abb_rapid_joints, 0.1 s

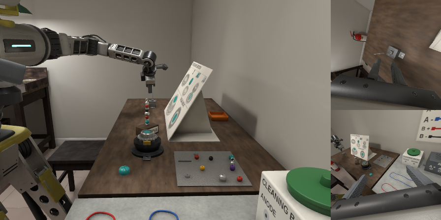R joints -10 47 61 129 -68 88 -28, 322 -337 313, 65 65 -38, 73 -68 9, 110. L joints 96 87 -108 88 -126 86 20, 351 659 114, -9 60 -79, 21 -77 -61, 30. Torso joints 389. Base. Camera 544 -606 346, -8 96 -27, 100 8 0
T_ROB_R: MoveAbsJ [-10.5,47.1,61.2,129.0,-68.5,88.5,-27.8], vmax, fine, tool0;
T_ROB_R: g_MoveTo 110.0;
T_ROB_L: MoveAbsJ [95.9,86.6,-108.1,87.6,-126.2,85.8,20.2], vmax, fine, tool0;
T_ROB_L: g_MoveTo 29.8;
Set_torso [388.8];
Set_base [0.0,0.0,0.0];

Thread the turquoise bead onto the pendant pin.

T_ROB_L: MoveAbsJ [96.6,93.5,-105.4,93.6,-128.4,80.0,32.6], vmax, fine, tool0;
Set_base [-0.3,0.0,0.0];
